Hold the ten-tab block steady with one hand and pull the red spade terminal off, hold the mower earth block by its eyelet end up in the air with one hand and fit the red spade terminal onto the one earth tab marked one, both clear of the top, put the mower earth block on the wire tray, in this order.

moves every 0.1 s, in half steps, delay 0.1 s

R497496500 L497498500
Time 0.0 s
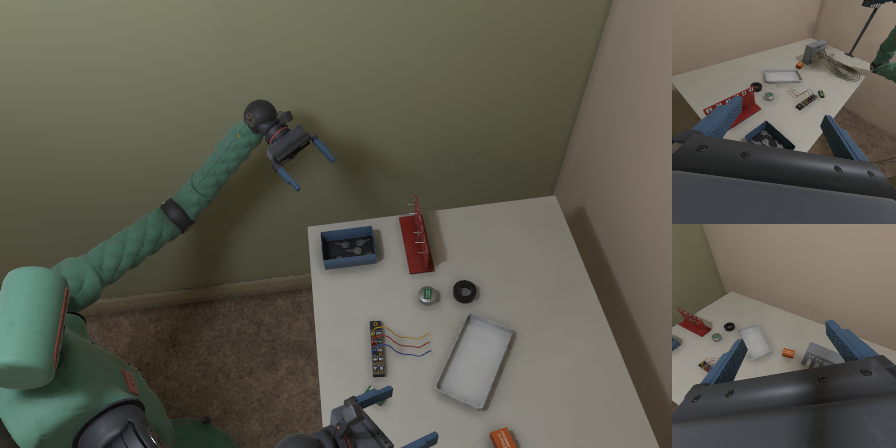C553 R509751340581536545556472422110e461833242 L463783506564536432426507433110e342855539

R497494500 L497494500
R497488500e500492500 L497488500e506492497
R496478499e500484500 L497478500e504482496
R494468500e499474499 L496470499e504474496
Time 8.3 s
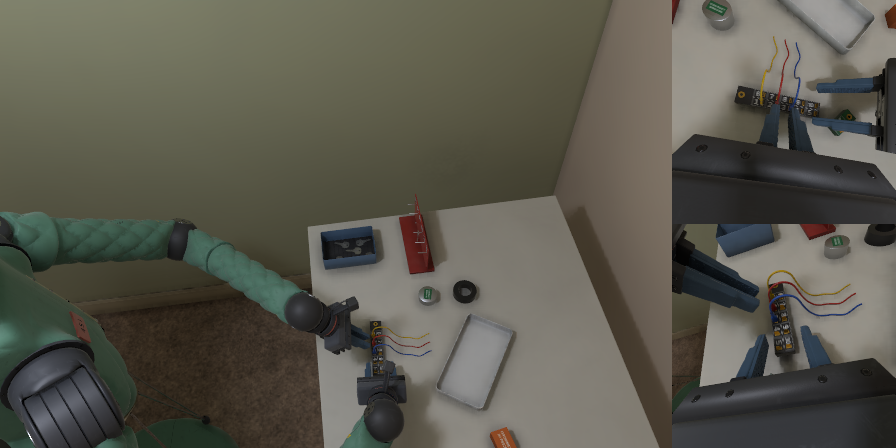C553 R496848404499557582600500501046e412841269 L488842417562579501501500400013e359826494

R492502528 L500494511
R489506557 L503494520497500500500
R489514562 L510506518
R492520551 L514518508
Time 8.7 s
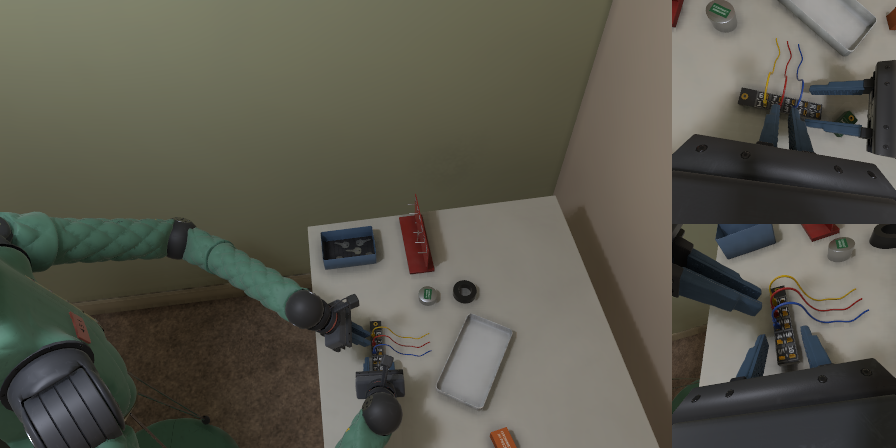C553 R495849410499557582600500501046e414843273 L489841419562579500501500400013e359826495

R496518535 L517522500
R497514525 L518522498
R497506514 L516518498
L511516500
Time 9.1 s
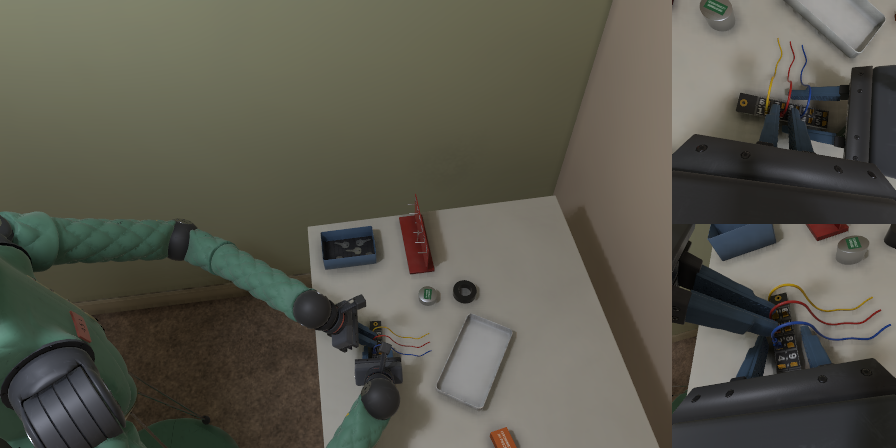C553 R494853419499557582600500501046e415846279 L493846420561579500501499400013e360826494

L506506500
hold
L497496500
R497496500500500497460
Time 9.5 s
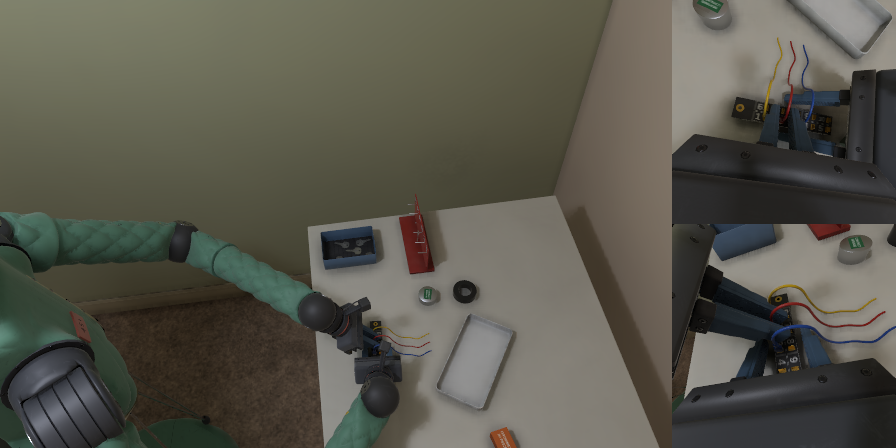C553 R494854419499557582600500501046e415846280 L495849420562579500501499400013e360827493

R497496500500500497460
R497496500500500500460
R500498500500500500460
R499498501500500500500
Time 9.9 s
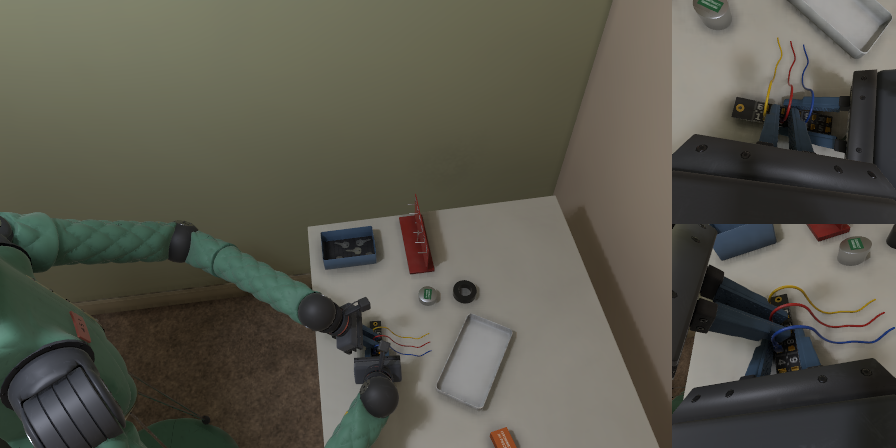C553 R494854419499557582600499501030e415846279 L495849420562579500501499400013e360827493

hold
R497500500
R497510500
R497518500e494508511 L497498500500500500486
R497522500
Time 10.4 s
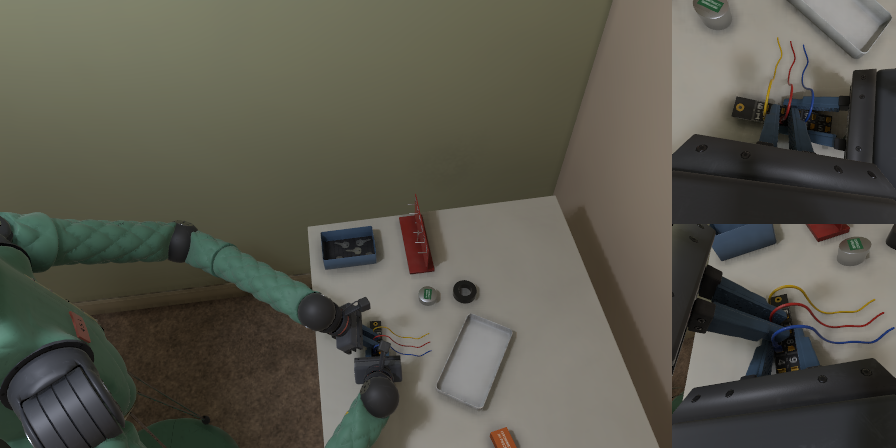C553 R494854419499557582600499501029e415846280 L495849420562579500501499400013e360827493

L500498500
hold
hold
hold
hold
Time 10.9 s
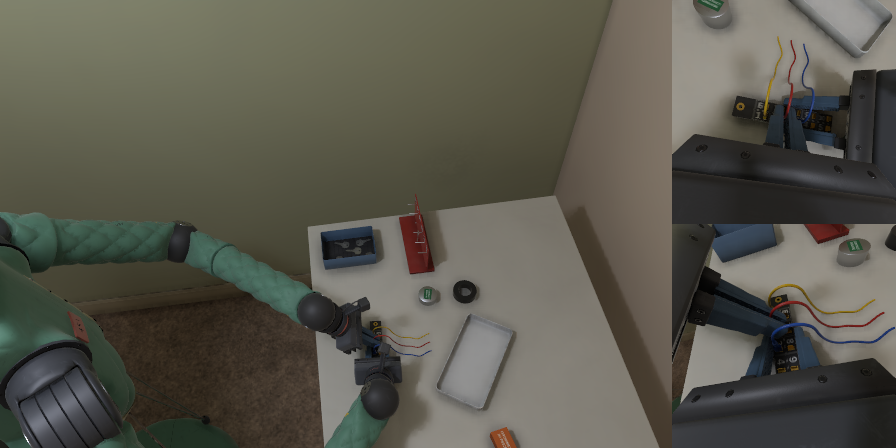C553 R494854419499555583600499501030e413847280 L495849420561579500501499400004e360827493

hold
L500494500500500508500
L503490500500500514500
L500488500500500497500
L499484501500500480500
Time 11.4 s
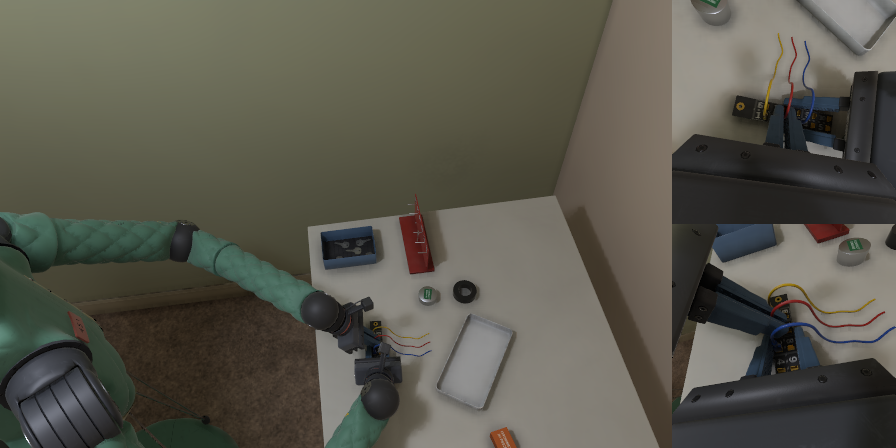C553 R494854419499555583600499501030e413847280 L495849420557582500501500400004e363825492

L496484501500500494500
L499484501500500514500
L500482500500500503500
R494518500 L497478500501500479500
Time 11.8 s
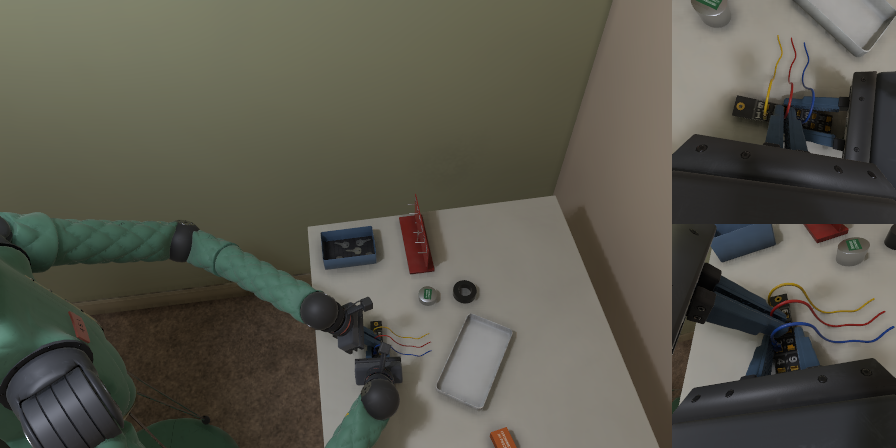C553 R495854419500556583600499501030e413847280 L495849420557582500501499400004e363825492

L496474501500500483500
L496474501500500500500
L499472499
L497480500
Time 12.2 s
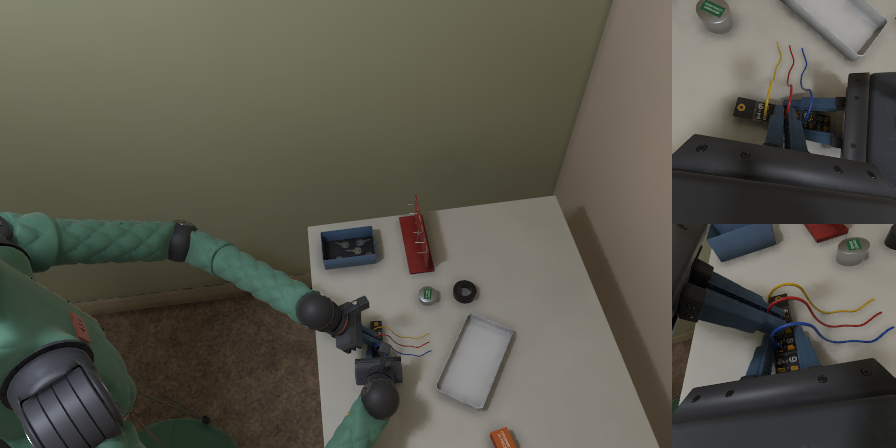C553 R495854419500556583600499501029e414847280 L495846420562578500501499400004e361826493

L499476501
R494516500 L499464501
R494510500 L497452500
R494502500 L497448500
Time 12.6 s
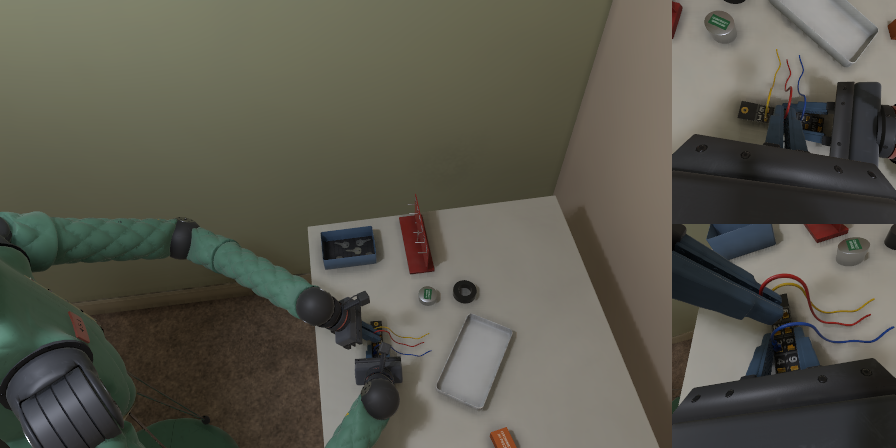C553 R495854419500556583600499501029e414847280 L495841420562578500501500400004e362824494

L497464500
R494500500
hold
hold
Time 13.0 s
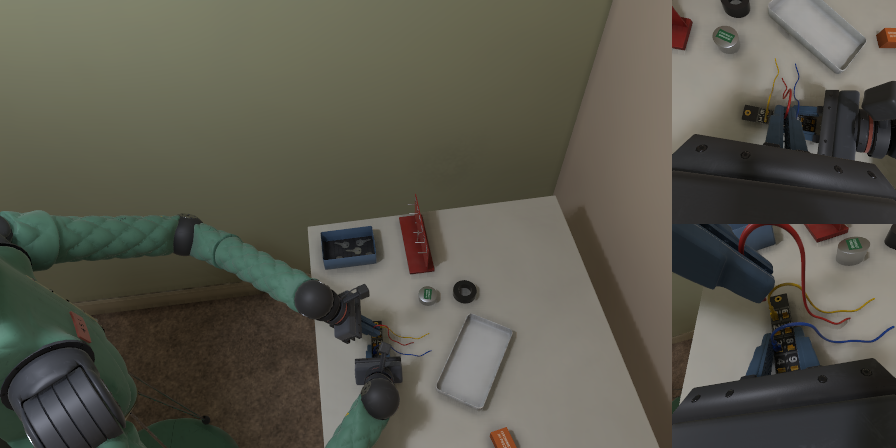C553 R494854419500556583600499501029e414847280 L495834420562579500501500400004e365822495

hold
R496500501497500500517
hold
R497500500
R497500500497498500500
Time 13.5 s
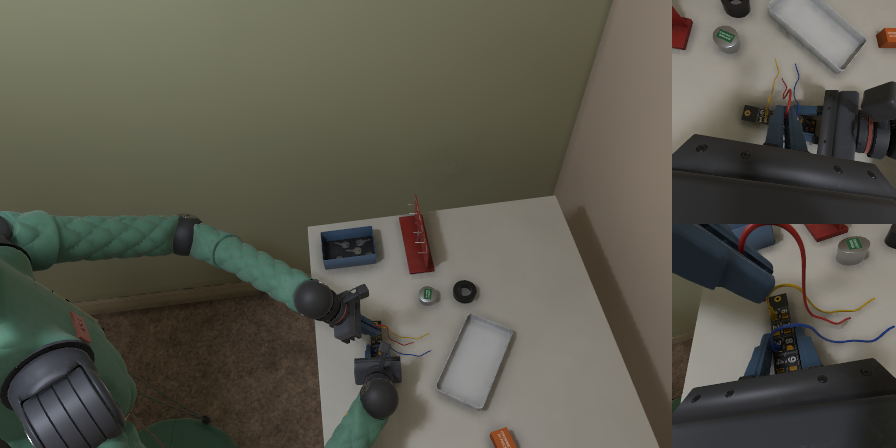C553 R494854419500556583600500500043e413847280 L495834420562579500501500400004e364822495

R497496494 L497492500
R497478472 L499472499
R497454449 L499448499
R498428442e509474459 L501428499
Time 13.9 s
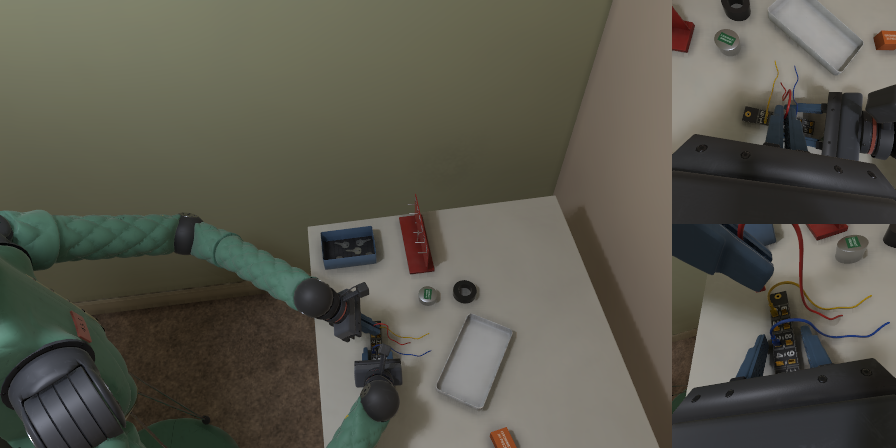C553 R494852416499557582600500501046e414846278 L495830420562579500501500400004e365821495

R498414448500498500500e519472466 L507424501
R501416456500486500500e541464470 L521436501
R504432459500474500500e555458473 L534454500
R505454460500466500500e556460480 L541470501
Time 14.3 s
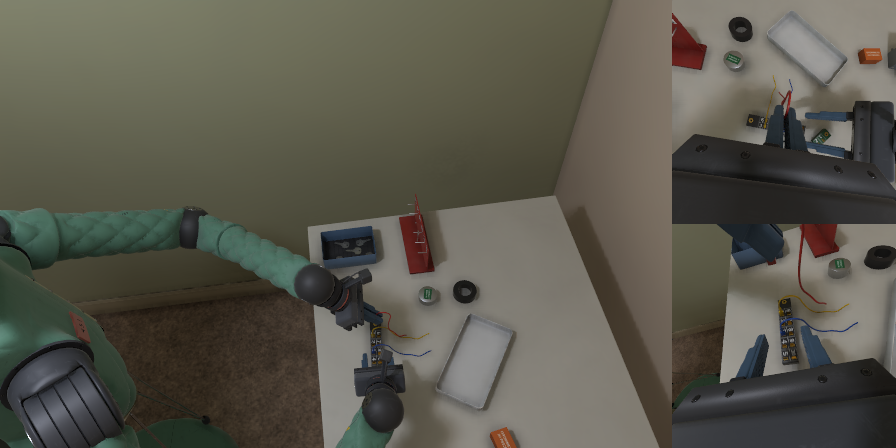C553 R494835405494557582600499507046e417839268 L498817420562579500501500400004e371815496

R505474463500462500500e552464490 L534484500
R504484465500462500500e551468497 L517490500
R502490466500462500500 L501492501
R502494466500462500500 L496496501
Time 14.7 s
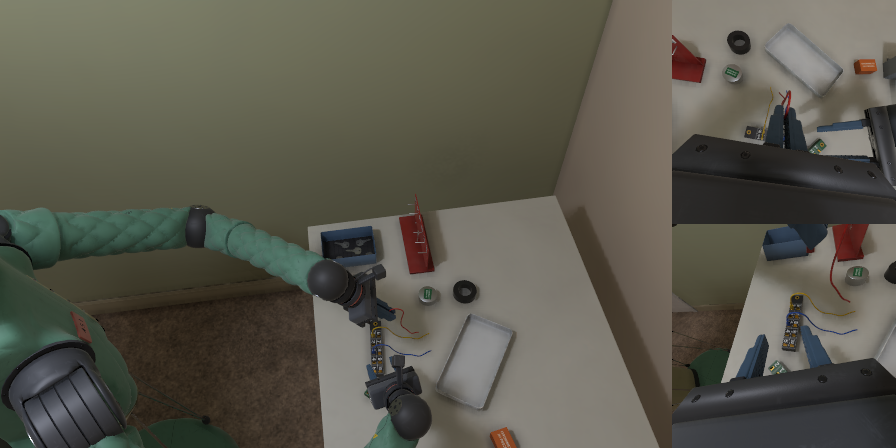C553 R496831397473557577594500533046e427831264 L505814420562579500501500400004e377811493

R505494466500462500500
R504500465499462501500
R502502466499462501500
R504506465500462500500
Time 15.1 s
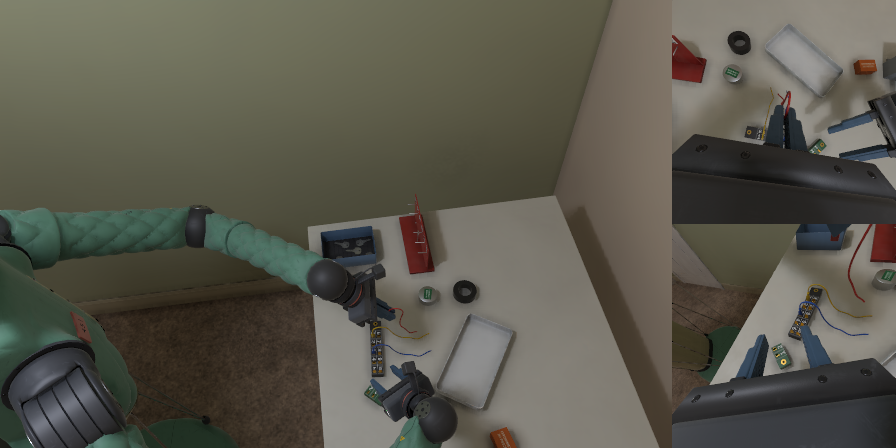C553 R497831389452557567581500558046e436825263 L505814420562579500501500400004e377811493

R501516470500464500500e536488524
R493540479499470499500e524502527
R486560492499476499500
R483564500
